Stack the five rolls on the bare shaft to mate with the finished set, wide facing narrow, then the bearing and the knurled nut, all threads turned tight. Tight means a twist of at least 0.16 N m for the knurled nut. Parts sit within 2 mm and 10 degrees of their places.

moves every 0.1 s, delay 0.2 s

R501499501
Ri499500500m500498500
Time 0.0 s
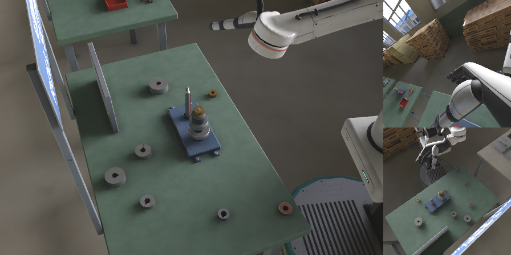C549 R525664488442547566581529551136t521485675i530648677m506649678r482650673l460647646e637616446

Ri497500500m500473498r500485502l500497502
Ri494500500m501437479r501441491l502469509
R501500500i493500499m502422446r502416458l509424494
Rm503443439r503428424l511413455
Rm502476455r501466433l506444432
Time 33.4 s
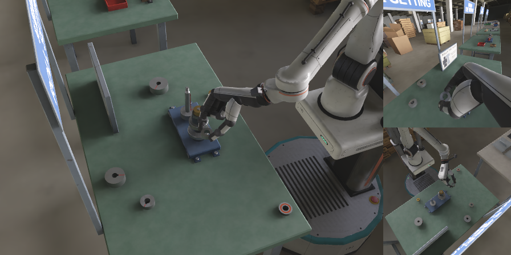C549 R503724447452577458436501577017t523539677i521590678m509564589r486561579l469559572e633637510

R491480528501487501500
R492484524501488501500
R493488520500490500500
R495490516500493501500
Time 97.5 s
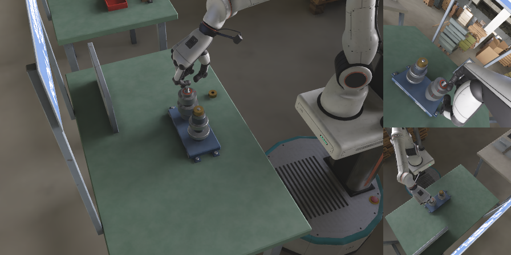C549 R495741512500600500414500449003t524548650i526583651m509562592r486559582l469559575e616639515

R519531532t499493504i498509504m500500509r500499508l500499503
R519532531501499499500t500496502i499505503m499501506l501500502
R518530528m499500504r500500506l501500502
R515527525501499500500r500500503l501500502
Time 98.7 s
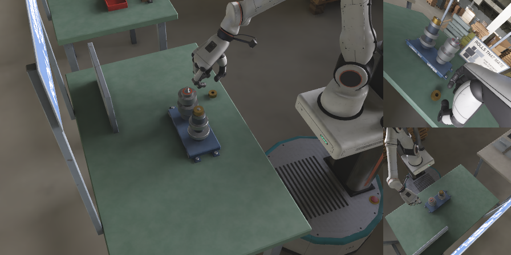C549 R510765536501600500415501447022t524535655i524597657m508562605r485557594l469556584e611640522

R505514494
R506522493
R505525493
R504523495
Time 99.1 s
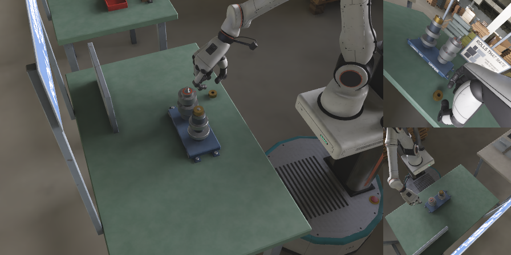C549 R511769535501600500415501447022t524535655i524597657m508562605r485557594l470555585e609641522

R502516498
R501508499
hold
Ri500501501
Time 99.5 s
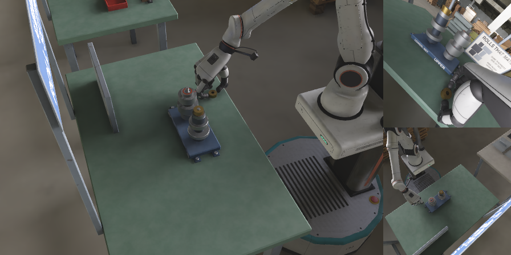C549 R512777533501600500415501447022t524535655i524597656m508562605r485557594l470555585e606642524

R501502500500500500500
hold
Ri499502502
Rt501503500i500499501
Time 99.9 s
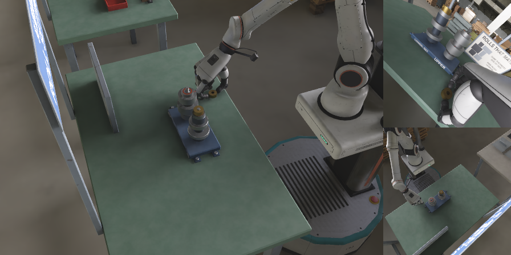C549 R512778533500600500415500447022t524535655i524596655m508562605r485557594l470555585e606642524

R502501500t501509500i501493501
Rt501512500i501489501
R501501500t500504500i501489501
R501501500t500498499i500501500m500500499r500500499
Rt500501497i500499498m500500496r500500496l500501497
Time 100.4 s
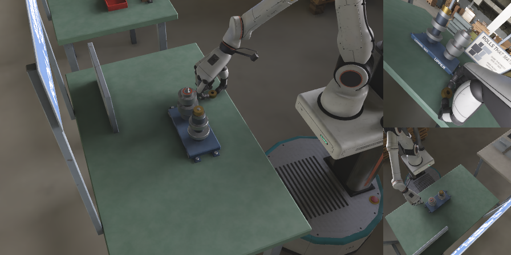C549 R512777533500600500415500447013t524542656i525592657m508561605r485557594l470555585e606642524

Rt501506496i501498497m500500495l501500496
Ri500497498m500500495r500500496l501501496
Rt501507499i501494499m500500495r500500496l501501496
Rm501500496r500500496
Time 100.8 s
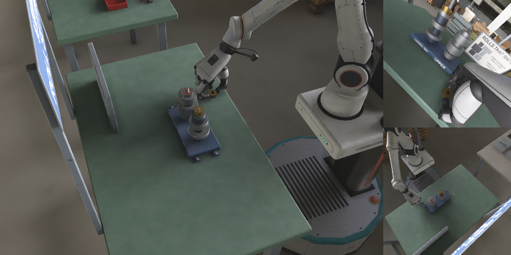C549 R512778533500600500415500447014t524541653i525592655m509562600r486557590l470556581e606642524

Rm501500496r500501496l500501497
R501499500i501493498m500500496r500501496l500501497
R501491499t501507498m500500496r500501496l500501497
R500481498m500500496r500501496l500501497
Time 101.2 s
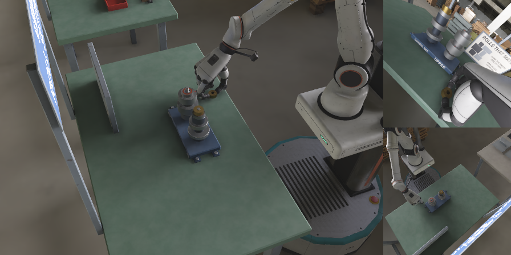C549 R512778533500600500415500447013t525541654i525591656m509562595r486557586l470558577e606642524

R497468496
R494460493m500501497r500501497l500501497
R492455489500501500500
R491454486m500502498r500502498
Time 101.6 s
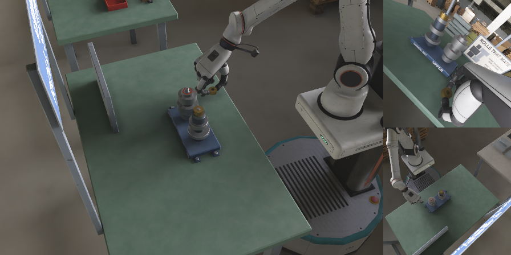C549 R511766531500600500415500447014t525541654i525591656m509562591r486558582l469559574e613640520

R489454483
R487456482
R484460477500501499500r499502499
R480465472
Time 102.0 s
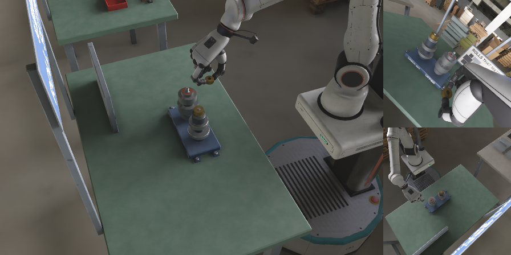C549 R506746524500600501415500448014t525541655i525591656m509564589r486560580l469559572e620638515

R477474467499501500500
R475482465
R475488464
R477492466
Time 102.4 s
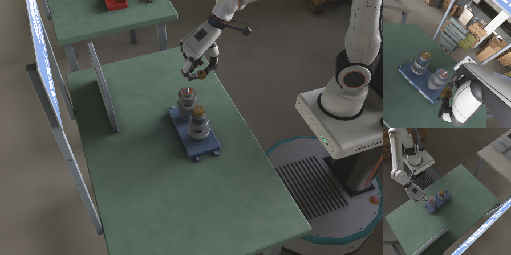C549 R497736513501600500414501449014t525541655i525591656m509564589r486561579l469559572e618638514

R484497475500501501500
R489499484
R495499493
hold
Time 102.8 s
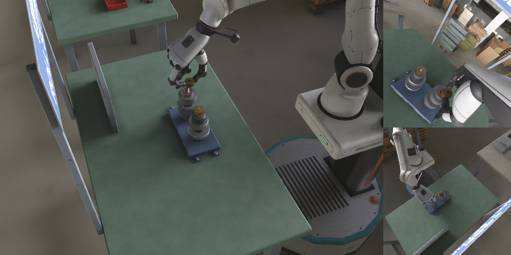C549 R488733500501600501413502450014t525541655i525591656m509564589r486561579l469559572e612639512

hold
hold
hold
R501500500
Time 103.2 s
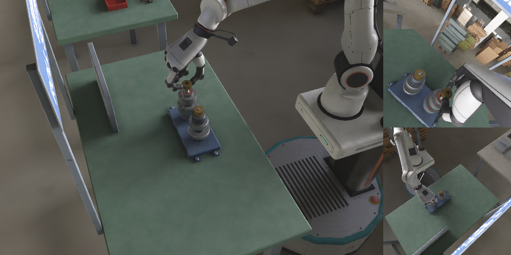C549 R487733499501600501413501450014t525541655i525591656m509564589r486561579l469559572e612639512

R501501501
R500501501
R500501501
R501502501
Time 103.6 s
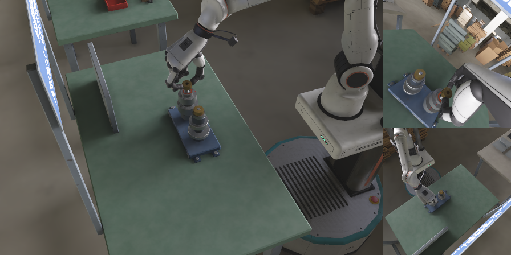C549 R487734499501600501413501450014t525541655i525591656m509564589r486561579l469559572e612640513

R501503501
R501504500
R501504500
R501499500
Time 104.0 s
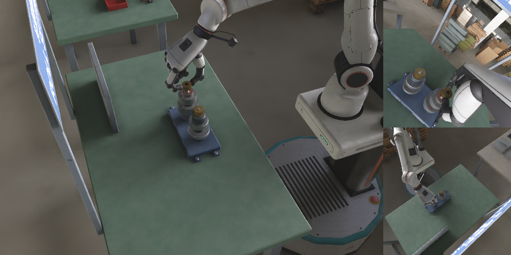C549 R487735500500600501413501450014t525541654i525591656m509564589r486561579l469559572e612640513

R501498500
hold
hold
hold
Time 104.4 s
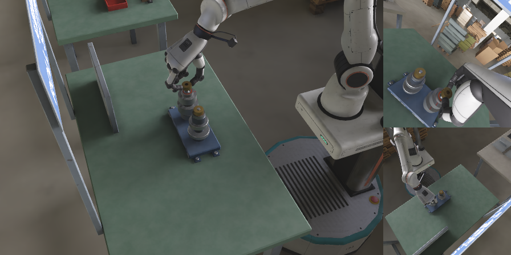C549 R487735500501600501413501450014t525541654i525591656m509564589r486561579l469559572e612640513

hold
R501499500500508500500
R502499500500515500500
R502499500500518500500
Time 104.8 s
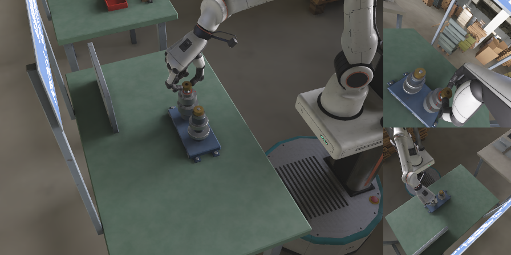C549 R487735500501600500410501457014t525541654i525591656m509564589r486561579l469559572e612639512

R501499500500519500500
R501499500500519501500
R501498500500518501500
R502499499501518500500
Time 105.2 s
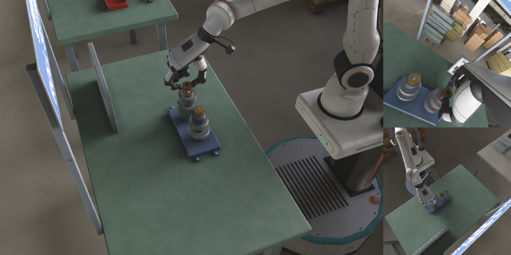C549 R488735500501600499401501483014t525541654i525591656m509564589r486561579l469559572e617638511

R501499500501518500500
R500498500501511501500
hold
R501499500
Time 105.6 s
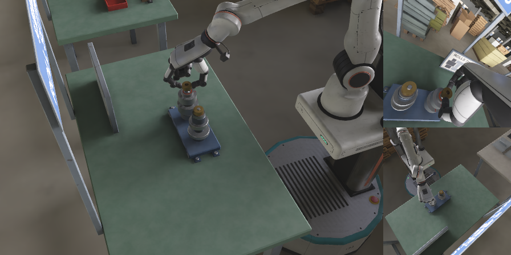C549 R488735499500600500400500504014t525541654i525591656m509564589r486561579l469559572e619638510

hold
hold
hold
R501500501
R501501502
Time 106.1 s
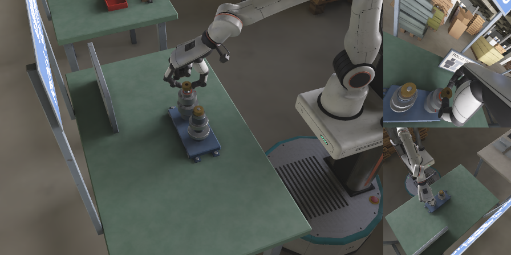C549 R488735499500600500400500503014t525541654i525591656m509564589r486561579l469559572e619638510

R502502501
R501503501
R500503500
R501503500
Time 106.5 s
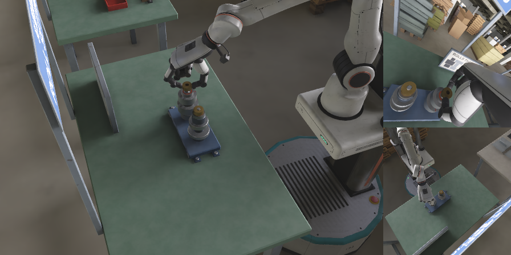C549 R488736500500600500400500503014t525541654i525591656m509564589r486561579l469559572e619638510

R501503500
R500503500
R501503500500501500500
R501499500500500500500
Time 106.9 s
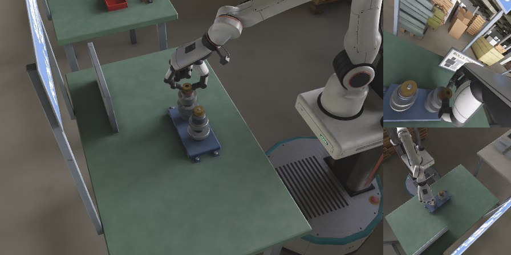C549 R488737500500600500400500504014t524541654i525591655m509564589r486561579l469559572e619638510

hold
hold
hold
hold
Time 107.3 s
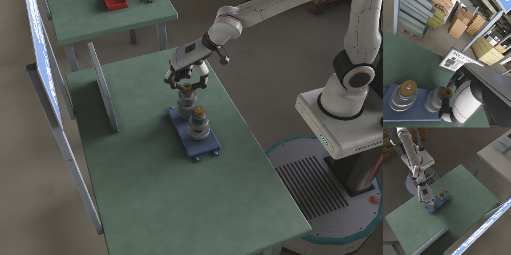C549 R488737500500600500400500503015t524541655i525591656m509564589r486561579l469559572e619638510

hold
R501499500500508500500
R501499500500515500500
R501499499500519500500
R501499499501519500500
R501499499501519500500
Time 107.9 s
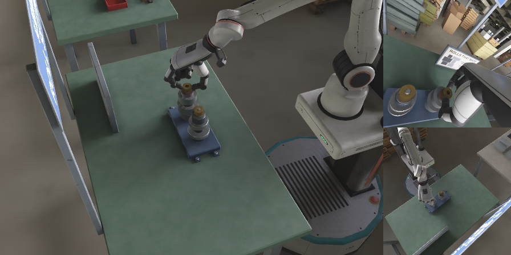C549 R488737500501600499402501521014t524541655i525591656m509564589r486561579l469559572e619638509

R501499499501517500500
R500499499501511500500
hold
hold
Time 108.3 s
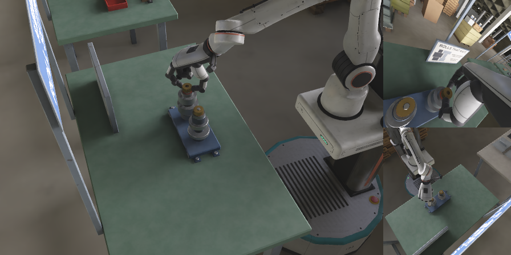C549 R488737500500600500410500543015t524541655i525591656m509564589r486561579l469559572e617639508

R501499500500500500500
hold
hold
hold
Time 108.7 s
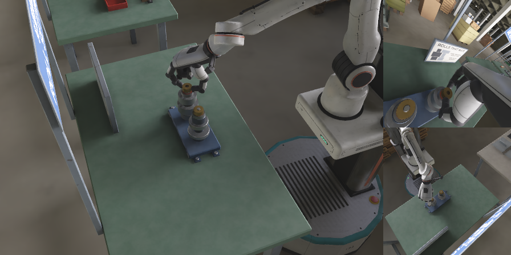C549 R489737500500600500410500544014t524541655i525591656m509564589r486561579l469559572e617638508

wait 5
Rt501503499i501497499
R500498500t500499500i500500501r501500500l499500500
R500492500i500501500
R501486499t500498500i500502500
R506486498t500498500i500502499
R511492497t499497500i499504500m500499502r499499501l501499501
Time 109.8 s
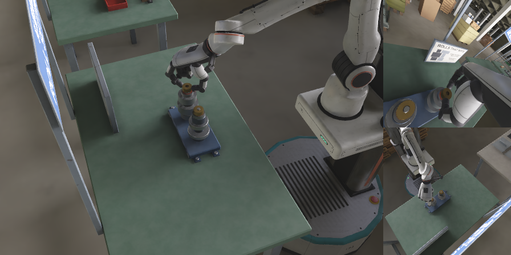C549 R488734499500600500410500544017t524540655i525592656m509564589r487561579l468559572e618638508

R509500497t500496500i499504500m500499508r499500505l501500504
R506506499i499504500m500499508r499498505l501499506
R503506500m500500509r500497510l502497509
Rm500500508
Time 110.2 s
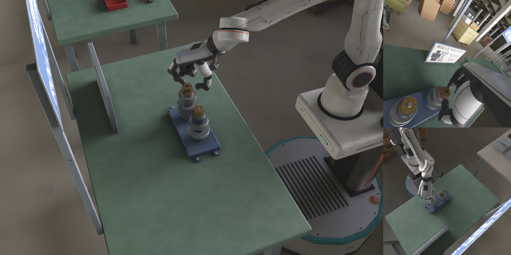C549 R491733498500600500410500544022t523536655i524597655m509563595r486560583l468559575e621638508

Ri499501502m499499507r500501505l501500504
Ri499501502m499499505r500500503l500500503
Rr500500503
Ri499502502m500500501r500499502
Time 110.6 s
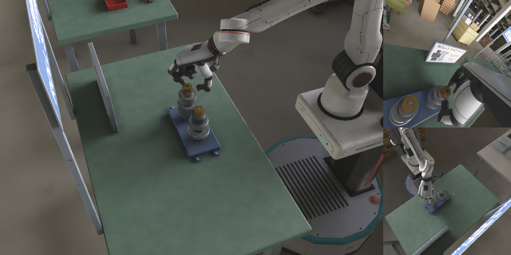C549 R492733498500600500410500544023t523535655i524597655m508561605r486558591l469556583e621638508

R502503502r500499502l501499501
R506504508500500499500i499502503
R511505513500499499500
R517505508
R519506498i499503503
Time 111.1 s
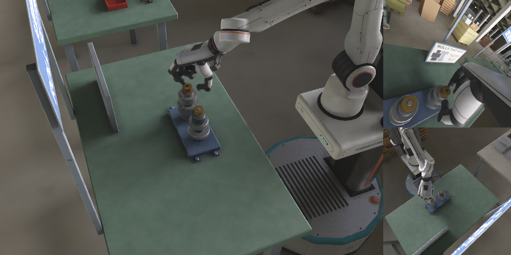C549 R493733500499600500410499543023t523535655i524597656m509561605r486557594l470555585e623637509

R515506488
R506506482
R496507481
R487507484i500500502
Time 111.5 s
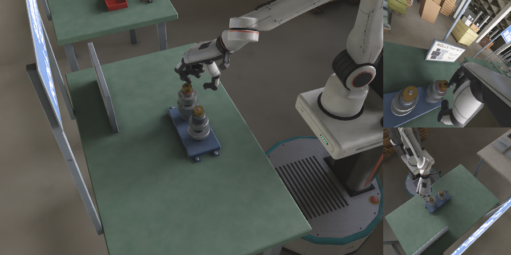C549 R498733498498600500410498543024t523535655i523600657m509562605r486557594l470555585e627637509

R483507494i500500502
R483507504
R489506514i499502502
R497505520
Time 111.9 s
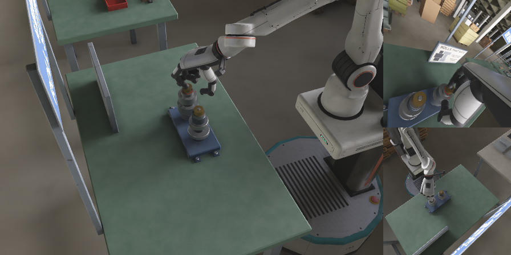C549 R492734494499600501410499543022t524535655i524595656m509561605r486557594l470555585e620638508

R508505521i498505503
R517506517
R521506507i499503502
R521506497
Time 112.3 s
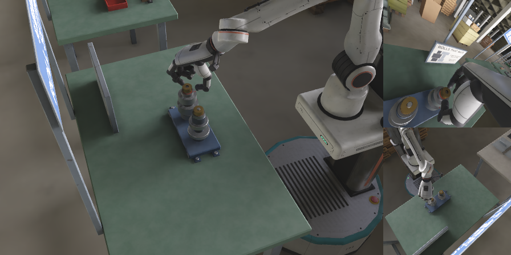C549 R492733500499600500409499542023t524535655i524598656m509562605r486557594l470555585e623637509

R514506487
R506507481
R495506480i500499502
R487506484i500499502
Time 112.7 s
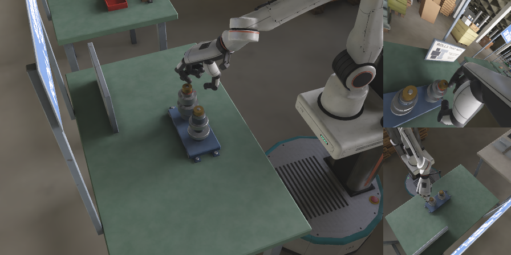C549 R498734498498600500410498543024t523535655i523600657m509562605r486557594l470555585e627637509

R482506494
R483506504
R489506513i499502502
R497505519i499504502
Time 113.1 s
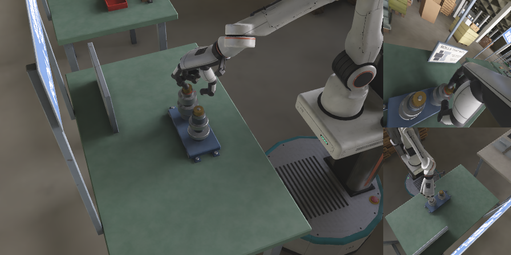C549 R492734494499600500410499543022t524535655i524595656m509561605r486557594l470555585e620638507

R508505521i498505503
R517505518
R521506508i499503502
R520506497
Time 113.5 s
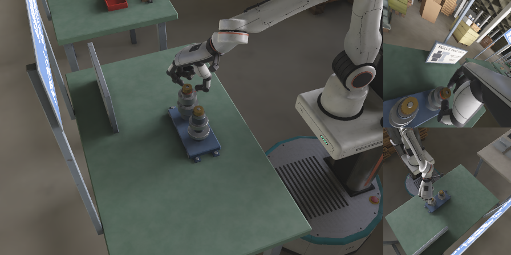C549 R492734500499600500409499542023t523535655i524599656m509562605r486557594l470555585e623638509

R515506487
R507506480i499499501
R495506480i500498501
R486506484
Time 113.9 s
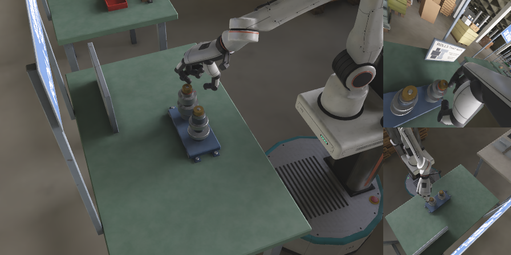C549 R498734498498600500410499543025t523535655i523601657m509562605r486557594l470555585e627637509

R482506494i500499501
R483506504i499499502
R489504514i499502502
R497504520i499504503
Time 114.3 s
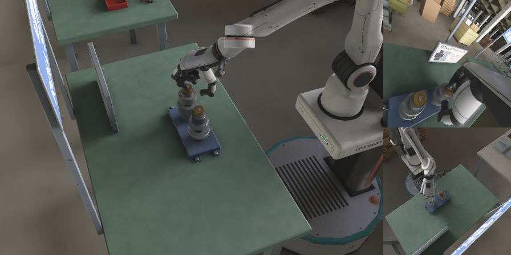C549 R492735493499600501410499543022t524535655i524596655m509562605r486557594l470555585e620638507

R508504521i498505503
R517505518i498505503
R521505508i498504503
R520505497i499503503
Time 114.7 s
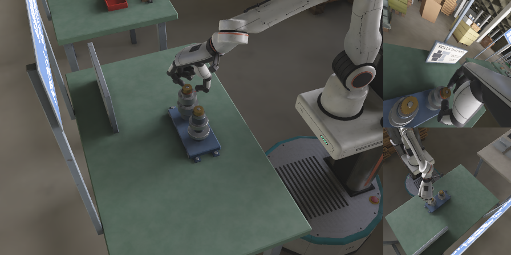C549 R492734500499600500409499542023t523535655i524597656m509562605r486557594l470555585e623638509

R514506487
R506507481
R495507480
R487506484i499500501
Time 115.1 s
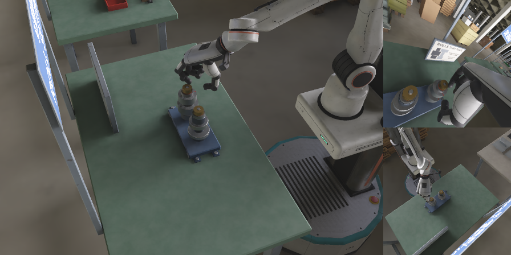C549 R498734498498600500410498543024t523535655i523600657m509562605r486557594l470555585e627637509

R483506494
R483506504
R488505514i499502501
R495505519
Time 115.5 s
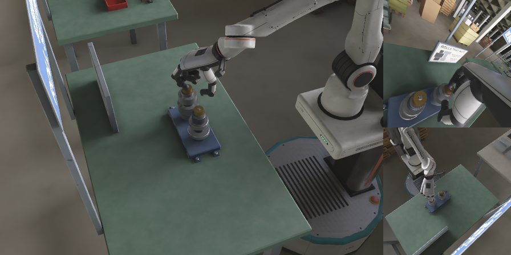C549 R492735494499600501410499543022t524535655i524596656m509562605r486557594l470555585e620638507

R500504515i499504502
hold
hold
R502504502i499504503
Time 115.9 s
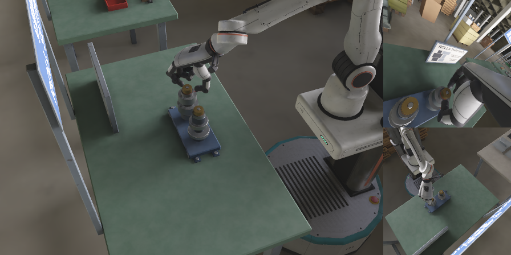C549 R490735498500600500410500543023t523535655i524597656m509562605r486557594l470555585e619638508

hold
hold
hold
R509505508
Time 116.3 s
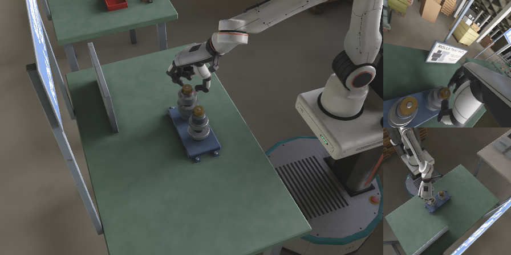C549 R490735499499600500410499543023t523535655i524598656m509562605r486557594l470555585e620638508

R517506512
R520503506i499500500
R519500496i500498499
R512499486i500497498
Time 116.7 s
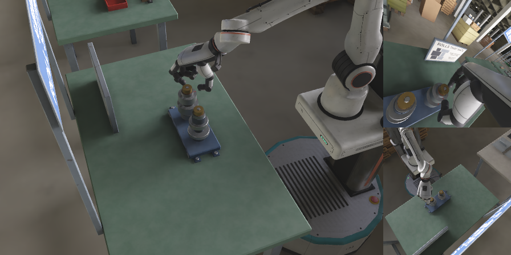C549 R496736502500600500410500543025t523535655i523602659m509562605r486557594l470555585e624637509

R505500479i501495498
R493500476i501493498
R482499476i501493498
R474501481i500497499
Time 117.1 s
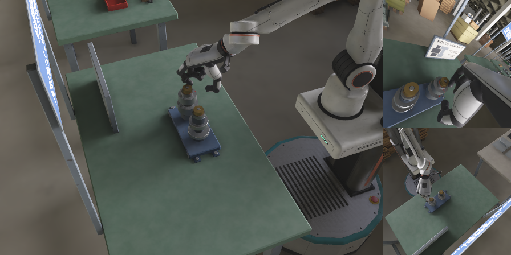C549 R500736499500600500412500547024t524535655i523599657m509562605r486557594l470555585e626637509

R470499490i499507502
R482495504i498512504
R495492505i498509503
R497492506i498507503
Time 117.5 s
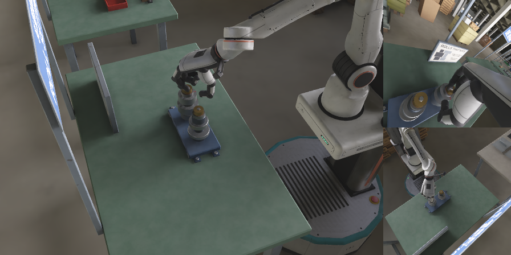C549 R491736494500600500410500544020t524535655i525592654m509561605r486557594l470555585e619638507

R495496510i500501501
R494499511
R495500510i500498499
R497503505
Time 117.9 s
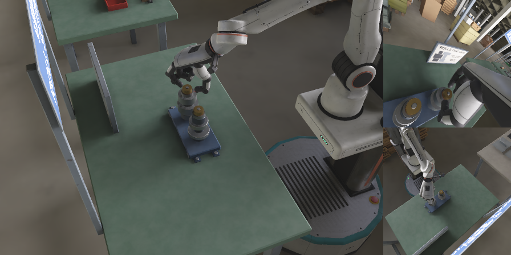C549 R489734497501600500410501543024t523535655i523600657m509562605r486557594l470555585e618638508

R500508502
R501510500
R501509500
R501505500
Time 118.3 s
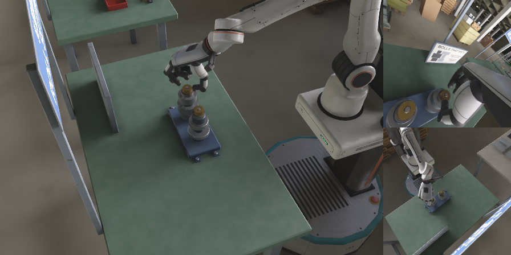C549 R488736499501600500410501543024t524535655i524599656m509562605r486557594l470555585e617639508

R501501501
hold
hold
hold
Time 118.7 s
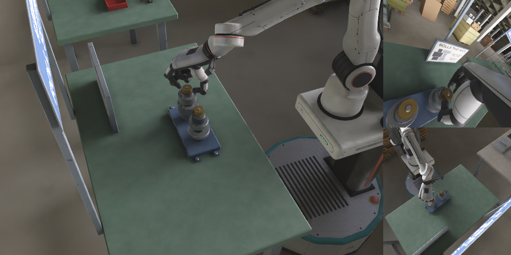C549 R488738499500600500410500543024t524535655i524599656m509562605r486557594l470555585e616639508

hold
hold
R500500501
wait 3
Rt501506500i501494500
Rt501511500i502489500
Rt501511500i502488500
